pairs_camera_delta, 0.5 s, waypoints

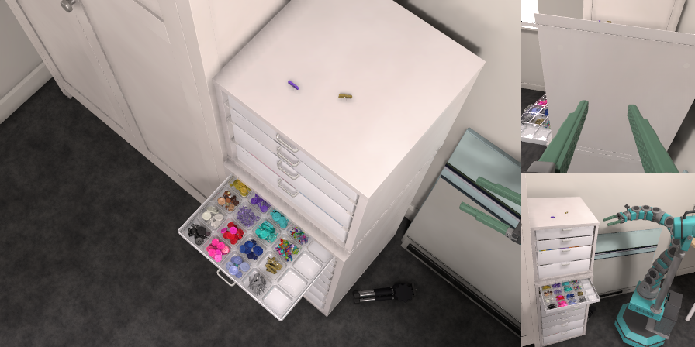R 418 42 1332, -78 -46 43, 59 -77 26, 53. Camera 1602, -3 -37 -93

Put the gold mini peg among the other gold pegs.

position x=-57 y=-64 z=-82 rotation rx=-3.2 ry=+2.1 rz=+0.7 grip=-14
